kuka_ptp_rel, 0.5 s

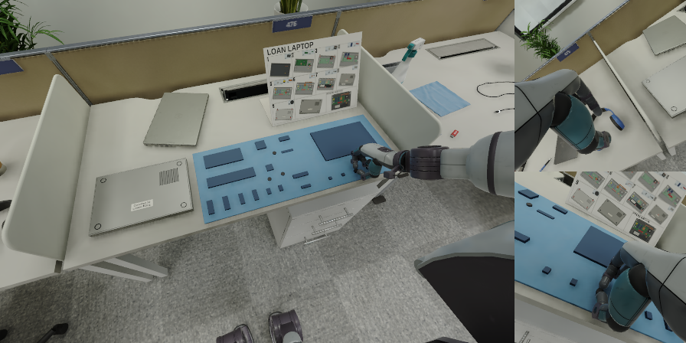R joints 64 93 -88 116 9 -20 88, 482 -502 763, 5 12 -99, 100 -4 5, 0, tips 24 44 133, 27 72 135, 9 55 84. L joints 89 114 -75 124 85 -43 15, 460 601 1065, 0 1 -100, -100 -1 0, 20, tips 21 -30 153, 22 -86 154, 9 -54 93. Torso joints 484. Base. Head -17 58. Camera 179 -20 1434, 51 -15 -85, -29 -96 0

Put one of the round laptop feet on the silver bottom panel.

R: PTP_REL {A1 0.37, A2 -0.84, A3 3.58, A4 2.59, A5 8.49, A6 -4.15, A7 -7.21}
R: SET_thumb({thumb_x -0.2, thumb_y 0.9, thumb_z 0.0})
R: SET_index({index_x -0.1, index_y -1.1, index_z -0.6})
L: PTP_REL {A1 -0.03, A2 -0.15, A3 0.02, A4 -0.11, A5 -0.04, A6 -0.05, A7 0.03}
L: GRIP(19.5)
